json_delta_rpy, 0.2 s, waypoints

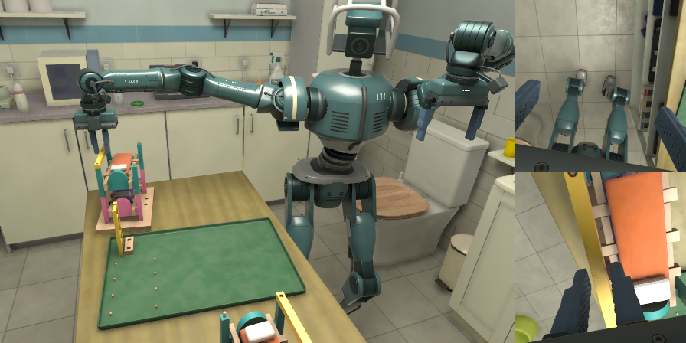R 131 -803 230, -1 1 -100, -10 100 1, 20. L 477 61 406, 0 0 -100, 0 -100 0, 110. Base. Camera 1202 -458 691, -88 11 -45, 11 99 4

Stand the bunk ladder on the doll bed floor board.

{"right": {"position": {"x": 14.4, "y": 4.2, "z": 20.0}, "rotation": {"roll": 0.0, "pitch": 0.0, "yaw": 6.0}, "grip": 0.30}, "left": {"position": {"x": 0.0, "y": 0.2, "z": -0.2}}, "base": {"forward": 0.1, "left": 0.0, "turn_left": 0.0}}
